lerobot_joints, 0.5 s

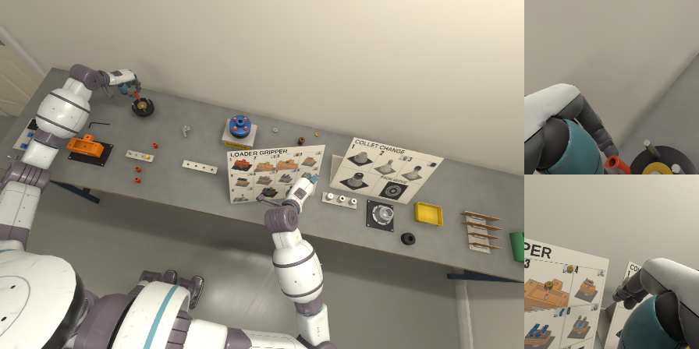R joints 4 65 19 134 24 -81 60, 568 -517 246, 30 -17 -94, 81 -48 35, 119, tips 21 -14 152, 30 130 154, 6 130 155. L joints 67 36 -32 71 54 -62 -10, 918 343 117, 11 -2 -99, -92 37 -11, 5, tips 22 -40 154, 24 -74 155, 9 -56 79. Torso joints 520. Base. Camera 231 -329 1169, 37 -3 -93, 20 -97 11
{"right_j1.pos": 4.0, "right_j2.pos": 64.7, "right_j3.pos": 18.9, "right_j4.pos": 133.9, "right_j5.pos": 24.4, "right_j6.pos": -80.7, "right_j7.pos": 59.6, "right_grip.pos": 100, "right_thumb_x.pos": 21.3, "right_thumb_y.pos": -13.5, "right_thumb_z.pos": 151.9, "right_index_x.pos": 29.9, "right_index_y.pos": 129.6, "right_index_z.pos": 153.6, "right_middle_x.pos": 5.8, "right_middle_y.pos": 130.3, "right_middle_z.pos": 154.5, "left_j1.pos": 67.0, "left_j2.pos": 35.8, "left_j3.pos": -31.7, "left_j4.pos": 70.7, "left_j5.pos": 54.4, "left_j6.pos": -61.9, "left_j7.pos": -10.2, "left_grip.pos": 4, "left_thumb_x.pos": 22.3, "left_thumb_y.pos": -39.7, "left_thumb_z.pos": 153.6, "left_index_x.pos": 24.4, "left_index_y.pos": -74.2, "left_index_z.pos": 155.1, "left_middle_x.pos": 8.5, "left_middle_y.pos": -55.5, "left_middle_z.pos": 78.6, "t1.pos": 519.7, "forward.pos": 0.0, "left.pos": 0.0, "turn_left.pos": 0.0}

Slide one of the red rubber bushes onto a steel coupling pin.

{"right_j1.pos": 4.0, "right_j2.pos": 64.7, "right_j3.pos": 18.9, "right_j4.pos": 133.9, "right_j5.pos": 24.4, "right_j6.pos": -80.7, "right_j7.pos": 59.6, "right_grip.pos": 100, "right_thumb_x.pos": 21.3, "right_thumb_y.pos": -13.4, "right_thumb_z.pos": 152.0, "right_index_x.pos": 30.0, "right_index_y.pos": 129.5, "right_index_z.pos": 153.6, "right_middle_x.pos": 5.7, "right_middle_y.pos": 130.2, "right_middle_z.pos": 154.5, "left_j1.pos": 66.3, "left_j2.pos": 35.6, "left_j3.pos": -31.7, "left_j4.pos": 70.2, "left_j5.pos": 54.2, "left_j6.pos": -60.9, "left_j7.pos": -10.7, "left_grip.pos": 0, "left_thumb_x.pos": 24.0, "left_thumb_y.pos": -50.7, "left_thumb_z.pos": 150.9, "left_index_x.pos": 24.9, "left_index_y.pos": -63.7, "left_index_z.pos": 152.0, "left_middle_x.pos": 8.5, "left_middle_y.pos": -55.5, "left_middle_z.pos": 78.5, "t1.pos": 519.7, "forward.pos": 0.0, "left.pos": -0.1, "turn_left.pos": 0.0}
